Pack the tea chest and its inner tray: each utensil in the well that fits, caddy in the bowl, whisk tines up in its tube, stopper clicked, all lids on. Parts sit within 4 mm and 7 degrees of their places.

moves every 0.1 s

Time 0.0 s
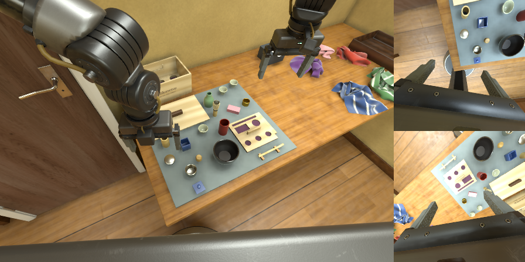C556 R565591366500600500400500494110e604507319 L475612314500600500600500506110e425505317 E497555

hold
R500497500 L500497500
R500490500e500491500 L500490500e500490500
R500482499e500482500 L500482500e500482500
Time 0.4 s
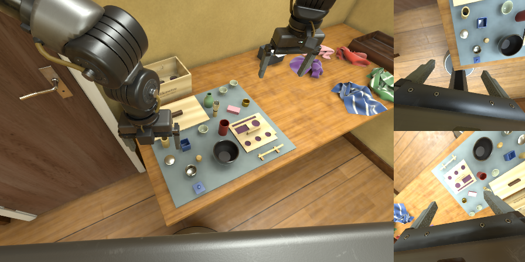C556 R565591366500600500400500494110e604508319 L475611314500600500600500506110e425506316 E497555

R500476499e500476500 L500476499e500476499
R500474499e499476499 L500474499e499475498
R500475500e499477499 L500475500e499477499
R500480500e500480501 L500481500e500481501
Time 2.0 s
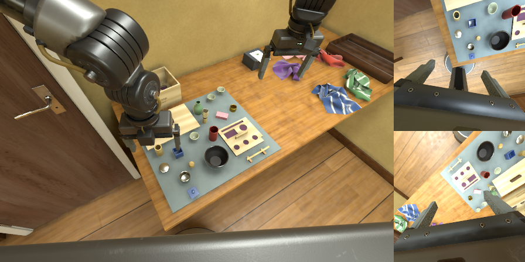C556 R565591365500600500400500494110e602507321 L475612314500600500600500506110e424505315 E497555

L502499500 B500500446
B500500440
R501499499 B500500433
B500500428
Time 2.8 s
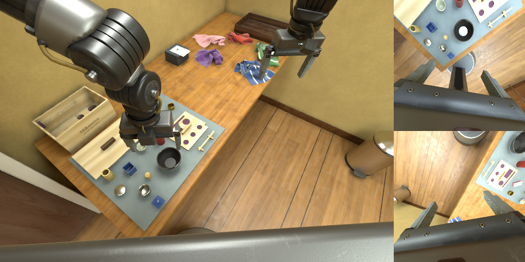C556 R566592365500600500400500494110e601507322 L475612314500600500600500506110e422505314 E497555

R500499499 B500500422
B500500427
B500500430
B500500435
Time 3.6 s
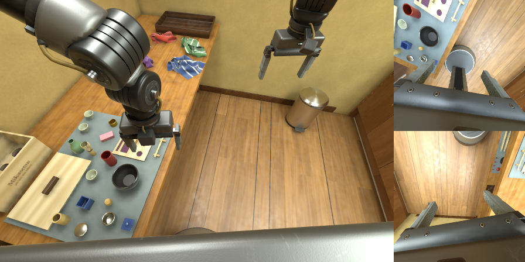C556 R566592365500600500400500494110e603507320 L475612314500600500600500506110e424505316 E497555

R498499500 B500500480
B500500490
R498499501 L498500499 B504500498
B514500501
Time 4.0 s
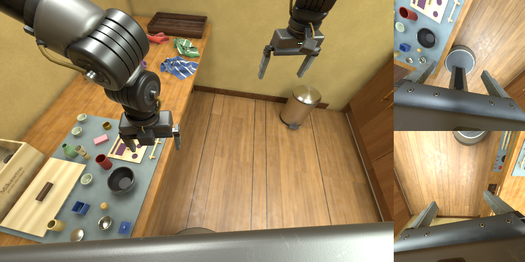C555 R565591366500600500400500494110e604507319 L475612314500600500600500506110e425505317 E497555

B526500501
B537500501
B547500501
B554500500
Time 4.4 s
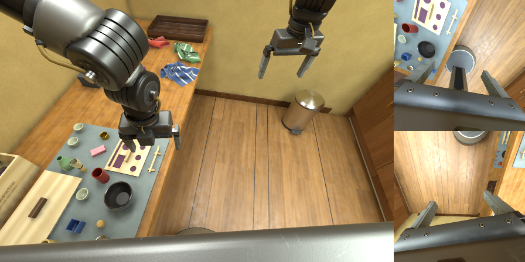C556 R565591366500600500400500494110e604507316 L475612314500600500600500506110e425505314 E497555

B559500500
B561500500
B562500500
B558500500
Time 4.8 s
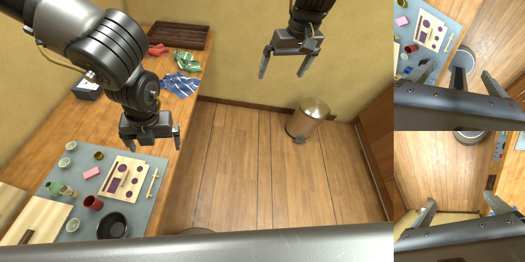C556 R565591366500600500400500494110e604507319 L475612314500600500600500506110e425505317 E497555

R500500499 B553500500
B544500500
B535500500
B523500500
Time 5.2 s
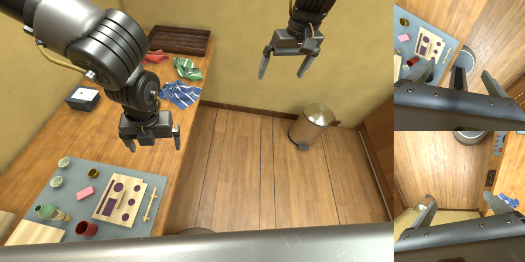C556 R565592365500600499400500494110e604507316 L475612313500600499600500506110e425505314 E497555

B511500500
B502500503
B499500509
L500499498 B499500517
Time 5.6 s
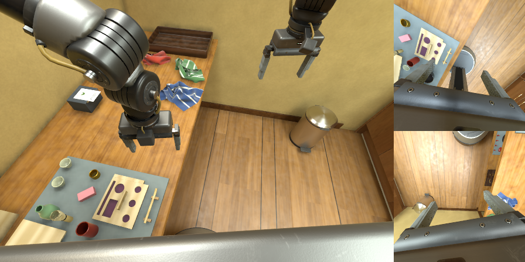C555 R565591366500600500400500494110e604507319 L475612314500600500600500506110e425505318 E497555

B500500525
R498501503 B500500533
B500500539
R498500500 L498500499 B500500546
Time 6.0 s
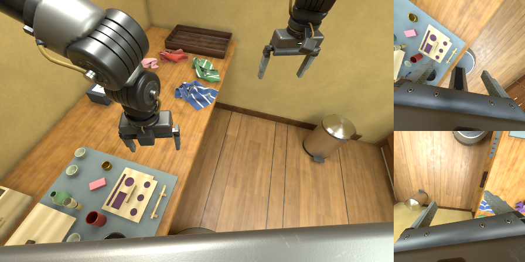C556 R565592365500600500400500494110e604507319 L475612314500600500600500506110e425505316 E497555

B500500551
B500500557
R499499500 B500500563
B500500568
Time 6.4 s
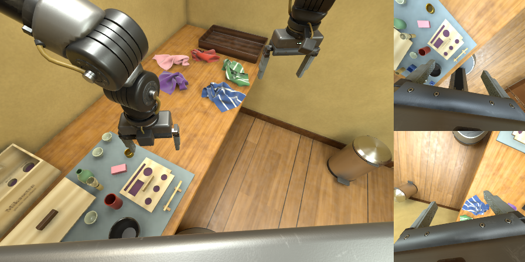C556 R565591366500600500400500494110e606507317 L474612314500600500600500506110e427505319 E497555

B500500571
B500500575
R499499499 B500500579
B500500581
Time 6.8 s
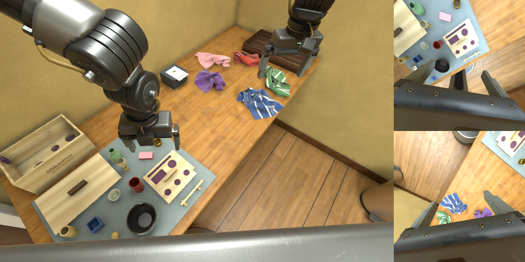C556 R565591366500600500400500494110e606507316 L474612314500600500600500506110e428505319 E497555

B500500582
L499500500 B500500582
B500500582
B500500582
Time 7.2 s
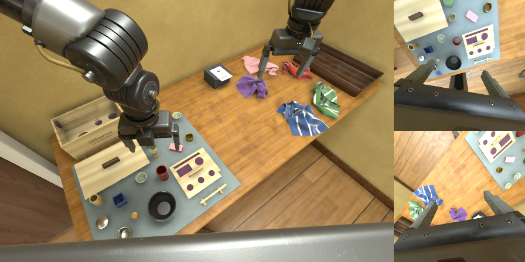C556 R565592366500600500400500494110e606507316 L474612314500600500600500506110e428505319 E497555

B500500581
B500500579
B500500575
R500500499 B500500573
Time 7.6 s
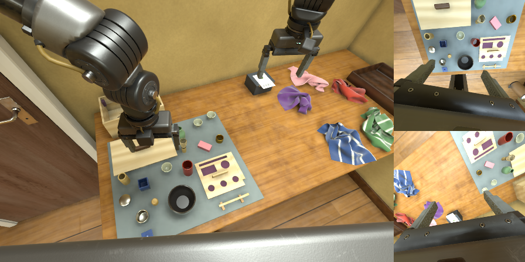C556 R565591366500600500400500494110e606507316 L474612314500600500600500506110e427505319 E497555

B500500568
B500500563
B500500558
B500500552
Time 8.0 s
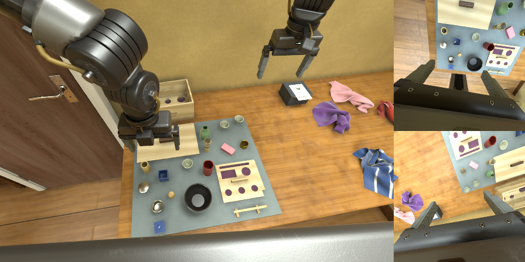C556 R565591366500600500400500494110e603507319 L474612314500600500600500506110e425505317 E497555

R501500499 B500500546
B500500540
L501499500 B500500532
R502499500 B500500524
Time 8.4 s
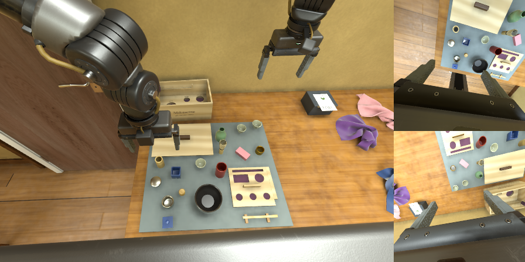C556 R565592366500600500400500494110e604507319 L474612314500600500600500506110e425505317 E497555

L502500500 B500500518
R502500499 B500500510
hold
hold
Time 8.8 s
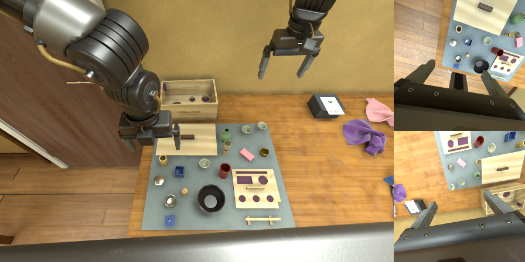C556 R565591366500600500400500494110e604507319 L475612314500600500600500506110e425505317 E497555

E499500
E486504
E458511
E428518
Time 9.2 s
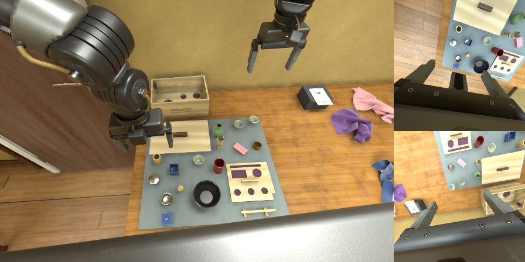C557 R552591371500600500401500484110e595507329 L467611311500600500599500516110e417505309 E491557

E410523
E412522
E437516
hold
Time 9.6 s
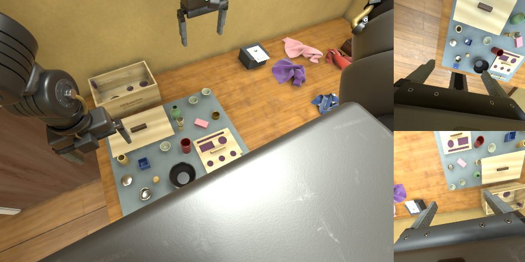C562 R503590381500600500412500452110e558506355 L443610296500600500588500548110e397504277 E472562

hold
R499500500
hold
hold
hold
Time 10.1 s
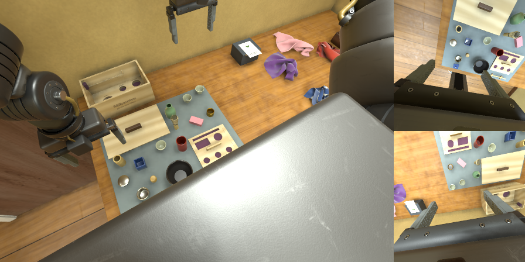C562 R499590381500600500414500449110e555506357 L442610294500600500586500551110e396503274 E470562

R501498498500500500460 L491500499500499500500
R502498494500499500460 L480500499500497500500
R505508486500498500460 L469500498500491500500
R508520479500495500460 L462500496500486500500
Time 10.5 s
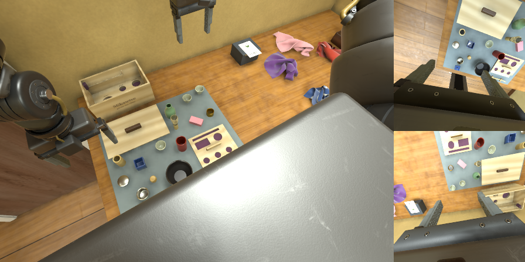C562 R500591378500600500414500448076e556506357 L435610294500600500583500555110e390504270 E470562

R512528474500490500460 L460500494500483500500
R514530473500485500461 L461500493500482500500e473501473
R514531472500482500500 L461500491500482500500
R513530472500481500500 L462499489500482501500
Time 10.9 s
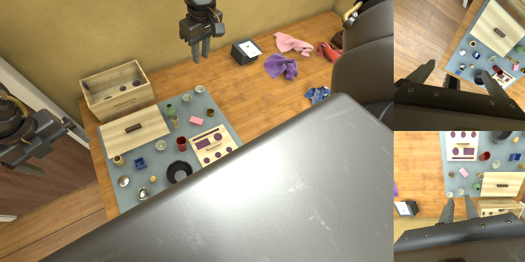C562 R505602369500600500424500435025e563512360 L420610291501600500569500572110e378506259 E470562

R513530472499481500500e507513504 L462500487500482501500
R513530472499482500500e505513504 L462500486500482500500e472514467
R512530472500482500500 L463500484500482500500e472516465
R512530472500481500500 L464500482500481500500e474517464
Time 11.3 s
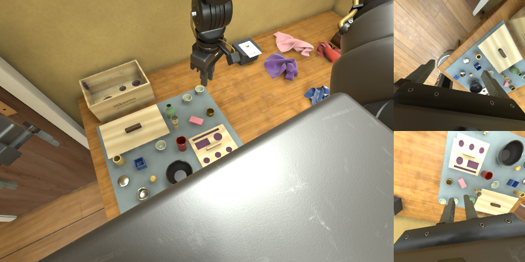C562 R511616356500600500447500415022e565517362 L402610285501600500545500589110e367510244 E470562

R513530473500481500500 L465500480500481501500e477517463
R513530473500481500500e501526508 L466500479500482501500e480514462
R513530473500481500500e501533509 L467500477500482500500e485510462
R513530473500481500500 L469500476500483500500
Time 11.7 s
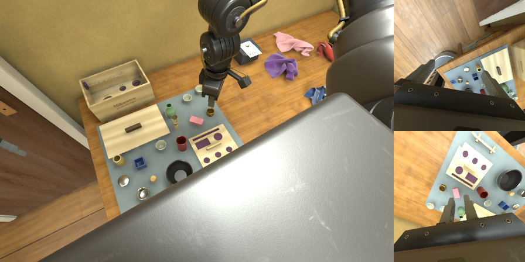C562 R516627346500600501469501405022e565528365 L390610277500600500523500597110e359516228 E470562

R513530472500482500500 L474500478500486500500
R513530472499482500500 L479500481500491501500
R513531472499481500500 L484500486499495501500
R513530474500481500500 L491500491
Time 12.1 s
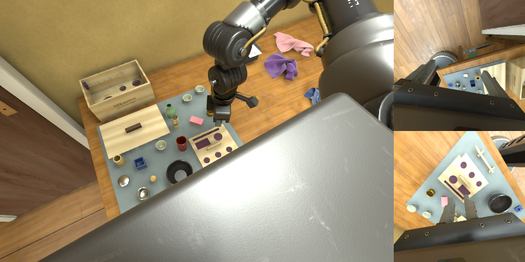C562 R522641333500600500499500400022e562541368 L379610268500600500505500600110e356519216 E470562

R513530474500481500500
R514530473500481500500 L499500499500500500500
R513530473500482500500
R513530472500482500500
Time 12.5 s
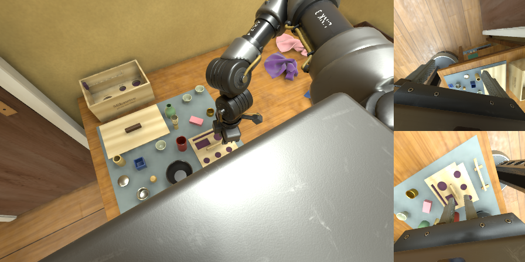C562 R527654322500600500526500403022e556556368 L378610267500600500504500600110e355519214 E470562

R514532471500483500500e495551492
R514533470500485500500
R513531472500491500500
R512528475500496500500
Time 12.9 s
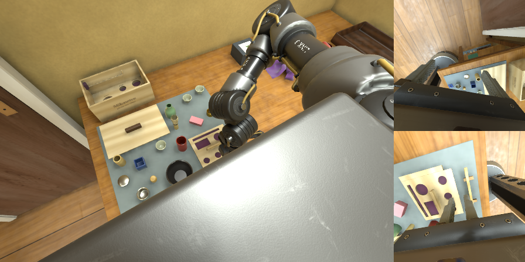C562 R533667310500600500545500411022e554576364 L378610267500600500504500600110e355519215 E470562

R509523481
R506519487
R503514493
R501510498e512512495
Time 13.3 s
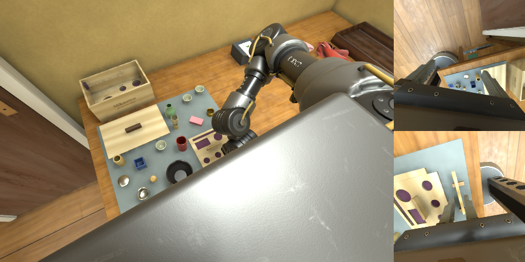C562 R536676304501600500546500411022e555587361 L378610267500600500504500600110e355519215 E470562

hold
hold
R500500500
hold
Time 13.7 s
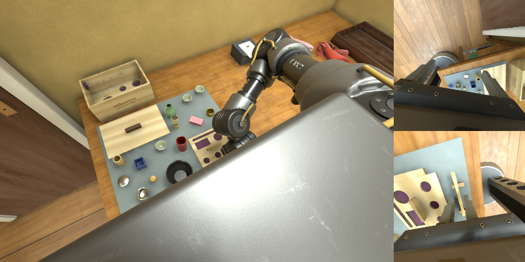C562 R536677304500600500546500411022e557588360 L378610267500600500504500600110e355519215 E470562

hold
R500505500
R499511500
R499512500
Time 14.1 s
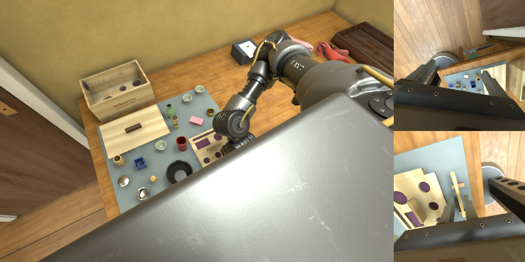C562 R536679304501600500546500411022e559590359 L378610267500600500504500600110e355519215 E470562

R500508500
R500504500
hold
hold
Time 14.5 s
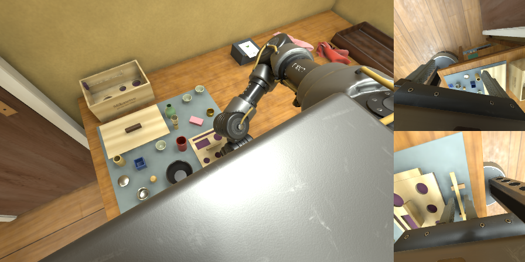C562 R535682304500600500546500411022e561591358 L378610267500600500504500600110e355519215 E470562

hold
R500500499500500500484
hold
hold
hold
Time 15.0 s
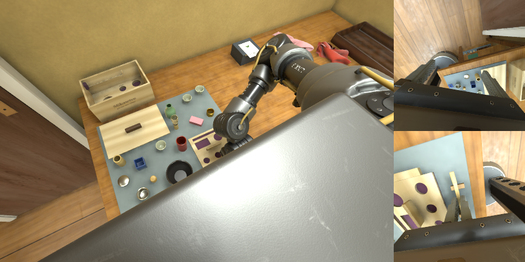C562 R535682304500600500546500411008e560592358 L378610267500600500504500600110e355519215 E470562

R500500500500500500497
hold
R500495500
R500487501500499500500
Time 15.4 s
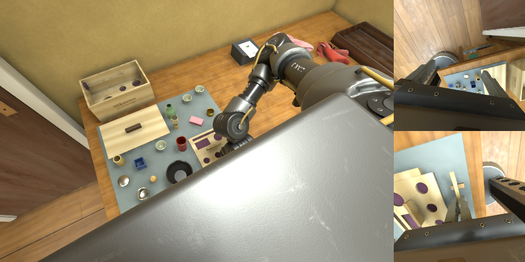C562 R535680304500600500546500411007e560591358 L378610267500600500504500600110e355519215 E470562

R499484503500495500500
R496486507500489500500
R495491509500483500500
R495494509500481500500
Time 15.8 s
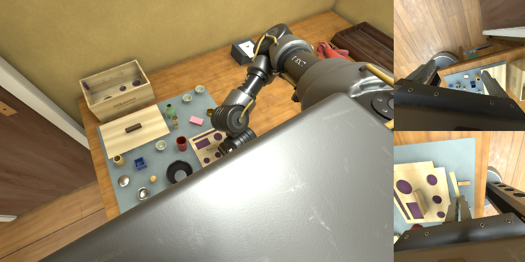C562 R534675307500600500561500421007e558586361 L378610267500600500504500600110e355519215 E470562

R496496507500480500500
R496497507500480500500
R496497507500480500500
R496497506500481500500
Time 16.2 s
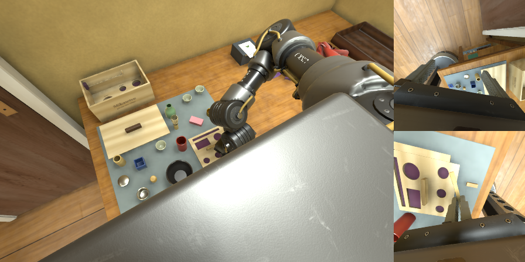C562 R532674310500600500581500442007e559584362 L378610267500600500504500600110e355519215 E470562

R497497506500481500500
R497498507500481500500
R496498507500481500500e502493504
R496498507500480501500e502493502
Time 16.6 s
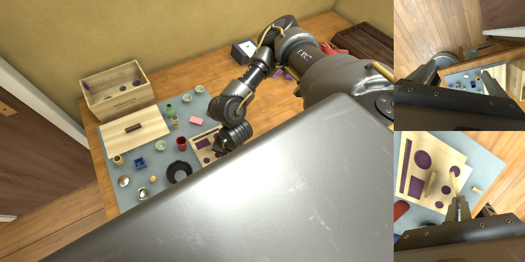C562 R530673312500600500594500466007e560582362 L378610267500600500504500600110e355519215 E470562

R496498507500480500500
R496498507500481500500
R496497507500481500500
R496498507500480500500
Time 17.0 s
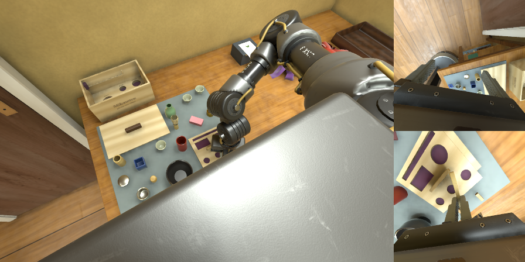C562 R529672315500600500600500495007e560579363 L378610267500600500504500600110e355519215 E470562

R496498506500480500500
R496498506500481500500
R496498507500481500500
R496499507500481500500
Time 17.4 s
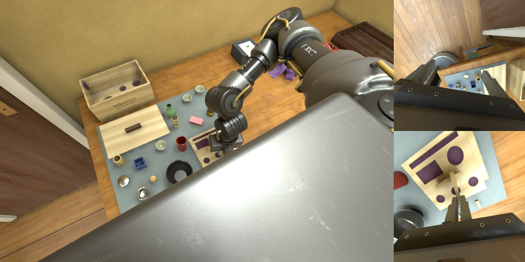C562 R527671318500600500597500523007e561578364 L378610267500600500504500600110e355519215 E470562

R497499507500481501500
R497499507500480501500
R496499507500480500500
R496499507500480500500
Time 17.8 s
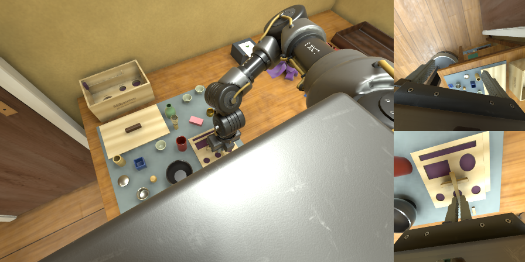C562 R525671321500600500587500550007e562577364 L378610267500600500504500600110e355519215 E470562

R495499507500481500500e498494502
R496499507500481500500
R496499507500480500500
R496500507500480500500
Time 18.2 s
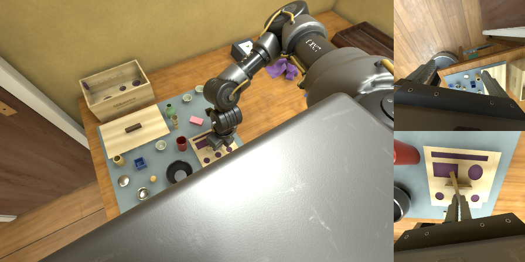C562 R524670324500600500569500572007e562575365 L378610267500600500504500600110e355519215 E470562

R496500507500481500500 L501499500
R496500507500481500500
R496500508500481500500
R496500508500480500500
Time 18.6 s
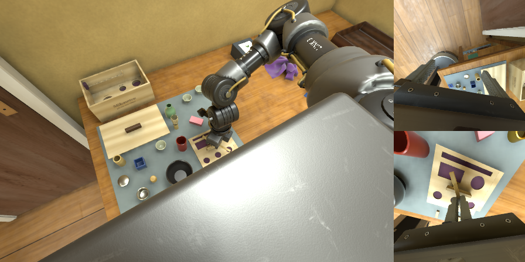C562 R522670327500600500550500587007e562574365 L378610267500600500504500600110e355519215 E470562

R496500507500480500500
R497500506500481501500 L500500500
R497500507500481501500e499495500
R497501507500481500500
